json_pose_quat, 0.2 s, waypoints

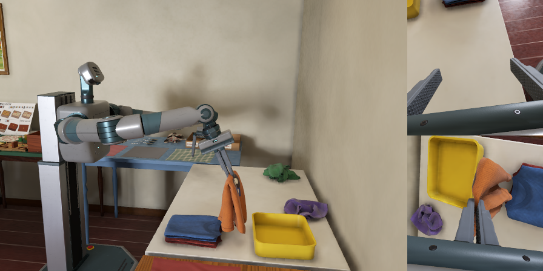R 833 -431 1035, 41 0 -91, -91 -6 -41, 5. L 674 72 967, 0 -71 -71, -100 -1 0, 128. Base. Camera 890 -1674 1472, -13 97 -22, 99 13 2
{"right": {"position": [0.833, -0.431, 1.035], "rotation": [0.146, -0.711, 0.670, -0.154], "gripper": 0.005}, "left": {"position": [0.674, 0.072, 0.967], "rotation": [0.271, 0.655, -0.651, 0.271], "gripper": 0.128}, "base": [0.000, 0.000, 0.000]}

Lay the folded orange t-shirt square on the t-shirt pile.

{"right": {"position": [0.819, -0.432, 1.014], "rotation": [0.164, -0.705, 0.668, -0.172], "gripper": 0.000}, "left": {"position": [0.674, 0.072, 0.968]}}
